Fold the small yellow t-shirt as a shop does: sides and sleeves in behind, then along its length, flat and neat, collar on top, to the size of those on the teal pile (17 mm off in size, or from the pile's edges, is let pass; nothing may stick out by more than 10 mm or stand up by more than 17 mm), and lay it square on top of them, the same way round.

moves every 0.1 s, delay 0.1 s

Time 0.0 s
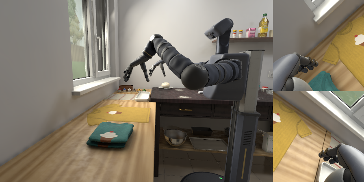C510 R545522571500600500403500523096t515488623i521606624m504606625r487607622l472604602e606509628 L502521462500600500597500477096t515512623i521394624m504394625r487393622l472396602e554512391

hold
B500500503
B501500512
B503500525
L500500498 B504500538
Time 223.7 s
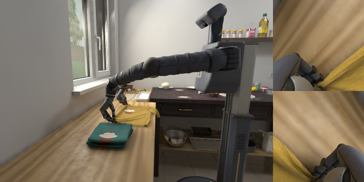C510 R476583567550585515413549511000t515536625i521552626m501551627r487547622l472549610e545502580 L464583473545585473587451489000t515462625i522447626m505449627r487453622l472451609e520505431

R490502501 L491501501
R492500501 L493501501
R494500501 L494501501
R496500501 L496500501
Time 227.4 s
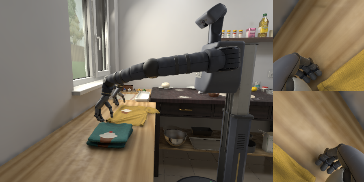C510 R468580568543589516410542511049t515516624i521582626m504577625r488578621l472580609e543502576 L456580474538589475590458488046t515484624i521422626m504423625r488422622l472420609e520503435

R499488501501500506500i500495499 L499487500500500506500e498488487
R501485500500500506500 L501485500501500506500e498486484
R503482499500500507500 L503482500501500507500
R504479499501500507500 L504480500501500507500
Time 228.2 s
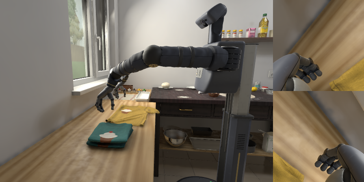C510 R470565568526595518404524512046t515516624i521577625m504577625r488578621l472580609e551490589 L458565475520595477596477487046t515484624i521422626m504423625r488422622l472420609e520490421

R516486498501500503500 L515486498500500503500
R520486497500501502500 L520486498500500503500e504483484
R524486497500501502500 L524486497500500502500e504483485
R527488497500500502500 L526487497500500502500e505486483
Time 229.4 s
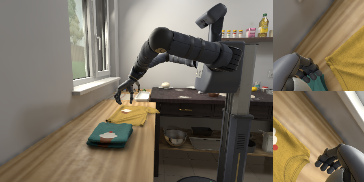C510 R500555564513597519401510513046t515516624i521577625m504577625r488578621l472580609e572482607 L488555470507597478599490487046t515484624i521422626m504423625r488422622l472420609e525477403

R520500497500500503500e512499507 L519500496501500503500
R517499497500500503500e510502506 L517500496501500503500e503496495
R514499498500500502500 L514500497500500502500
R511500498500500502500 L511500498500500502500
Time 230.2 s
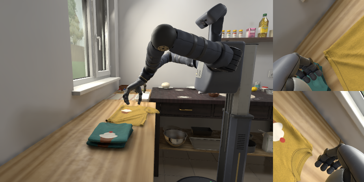C510 R510555562507598520401504513046t515516624i521577625m504577625r488578621l472580609e578483611 L497555468501598479599497487046t515484624i521422626m504423625r488422622l472420609e527476399

L501500500
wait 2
R500501499 L500501500
R500503499 L500503500
R500506499 L500506500
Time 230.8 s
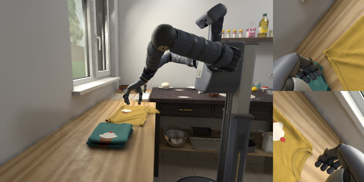C510 R510555562507598520401504513046t515516624i521577625m504577625r488578621l472580609e578483611 L498555468501598479599496487046t515484624i521422626m504423625r488422622l472420609e527476399

R501509499500500501500 L500509500500500501500
R501513498 L500513500
R502516497500500501500 L501516500500500501500
R502518497500500501500 L501518500500500502500
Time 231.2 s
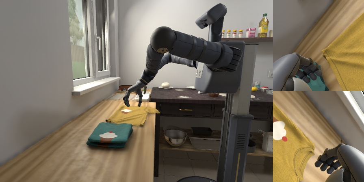C510 R510560561506598520401503513046t515516624i521577625m504577625r488578621l472580609e576486611 L498560468500598479599497487046t515484624i521422626m504423625r488422622l472420609e526480400

R502519496500500501500 L501519500e496510505
R501519496500500502500 L501519500500500501500e497509504
R501519497e492508497 L501519500e498511504
R502520497500500501500 L501520500500500501500e497513504
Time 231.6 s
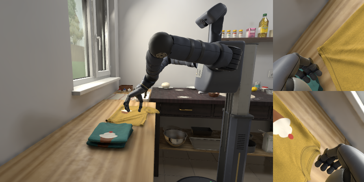C510 R511568560504598520401501513046t515516624i521577625m504577625r488578621l472580609e574490610 L498568468498598479599499487046t515484624i521422626m504423625r488422622l472420609e524485402

R501519496500500502500 L500519500501500502500e497511504
R502520496 L501520500501500502500
R501519497500500501500 L501520500
R502518497500500501500 L501519500500500501500
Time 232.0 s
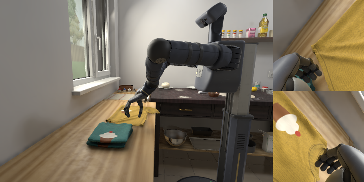C510 R511577558502598520401499513046t515516624i521577625m504577625r488578621l472580609e571494608 L498577468496598480599501487046t515484624i521422626m504423625r488422622l472420609e523490404

R501516497500500502500 L501516501500500502500
R501514498 L501513500
R501511498 L500510500
R501507498 L500507500
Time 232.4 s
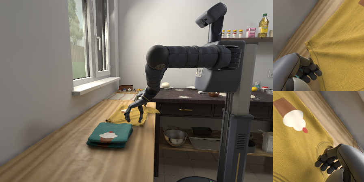C510 R511583557500598521401497513046t515516624i521577625m504577625r488578621l472580609e569498607 L498583468494598480599503487046t515484624i521422626m504423625r488422622l472420609e523495405

R501504499 L501504499
R500502500 L501503499
R500501500
R500502500 L500502500
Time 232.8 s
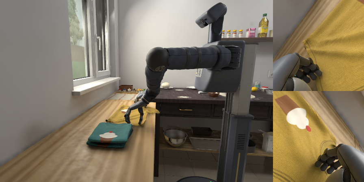C510 R511585557500598520401497513046t515516624i521577625m504577625r488578621l472580609e569499607 L498585468494598480599503487046t515484624i521422626m504423625r488422622l472420609e523496405

hold
Rt501500500
L500502500
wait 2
R499502501t501504500i500497500m500496500r500496500l500496500 L499502500t500496500i500505500m500504500r500505500l500504500
R498502501i500496500m500495500 L497502500t500495500m500505500l500505500
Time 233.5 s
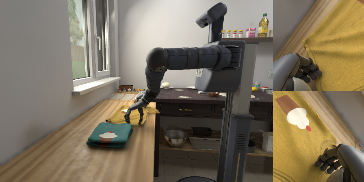C510 R511585557500598520401497513045t514517624i521577625m504577625r488577621l472579609e569499606 L498585468494598480599503487045t514484624i521423626m504424625r488423622l472421609e523496406

R497502501i500496500m500495500r500495500l500496500 L496502500i500506500m500505500r500506500l500505500
R496502501t501504500i500496500m500495500r500496500l500496500 L496502500t501496500i500506500m500505500r500506500l501505500
R496502501t501504500i500496500m500495500r500496500l500495500 L497502500t501496500i500506500m500505500r500506500l501505500e499497502
R496502501t501504500i500496500m500495500r500496500l500495500e497501497 L497502500t501496500i500506500m500505500r500506500l500505500
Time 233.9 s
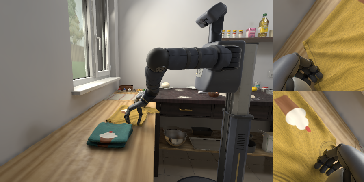C510 R510585557500598521401497513036t514519624i521571625m504570625r488571621l472573609e569499606 L497585468494598480599503487034t514479624i521430626m504431625r488431622l473428609e522495406

R496502501t501505500i500496500m500495500r500496500l500495500e497498498 L497502500500500500500t501496500i500506500m500505500r500506500l500505500
R496502501m500495500r500496500l500495500 L496502500t501496500i501506500m500505500r500506500l500505500
R497502501t501505500i500497500m500495500r500496500l500495500 L496502500t500496500i501506500m500505500r500506500l500505500
R496502501t501505500i500497500m500495500r500496500l500495500 L496502500t500495500i500507500m500505500r500506500l500505500
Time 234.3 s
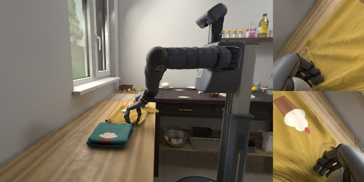C510 R509585557500598520401497513028t514523624i521567625m504563625r488566621l472567609e568498606 L495585468494598480599504487023t515475624i521437626m504437625r488439622l472434609e522495406

R496502501t501505500i500497501m500495500r500496500l500494500 L497502501t500495500i500506500m500505500r500506500l500505500
R496502501t501505500i500497501m500495500r500496500l500494500 L497502501t500495500i500507500m500505500r500506500l500505500
R497502501t501505500i500497500m500495500r500496500l500494500 L497502500t500495500i500507499m500505500r500506499l500505500
R497502501t501506500i500495500m500495500r500496500l500494500 L497502500t500495500i500507499m500506500r500506499l500505500
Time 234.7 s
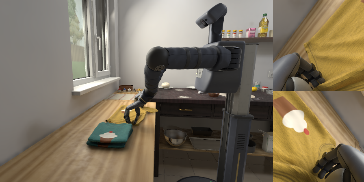C510 R507585557500598520401497513017t514527624i521561625m504557625r488561621l472559609e567498605 L494585469494598480599504487011t515470624i521444626m504443626r488446622l472441609e522495406

R497502501t501506500m500495500r500496500l501494500 L497502500t500495500i500507499m500506500r500506500l500506500
R497502501t501506500i500496500m500495500r500496500l501494500 L497502501t500494500m500506500l500506500
Rt501506500i500495500m500494500r500496500l500494500 Lt500494500i500505499m500506500r500503500l500506500
Rt501506499m500494499r500496500l500495500 Lt500493500i500504499m500505500l501505500
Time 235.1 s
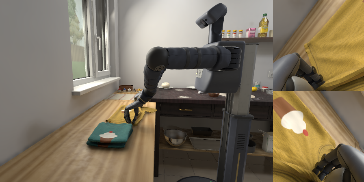C510 R506585557500598520401497513006t515533625i521556625m504552626r488556621l472552610e567498605 L493585469494598480599504487002t514467625i521450626m504449626r488452622l472448609e522495407

R499502500t500506499i500495500m500495499r500496500 Lt501489497i500505498m500504498
Rt500506500i500495500r500496500 Lt503474490i498513494m501508495
Rt500506500i500495500r500496500 Lt505461481i497521490m501512493
Rt500502499i500494498r500495500 Lt506458479i498523489m501514493
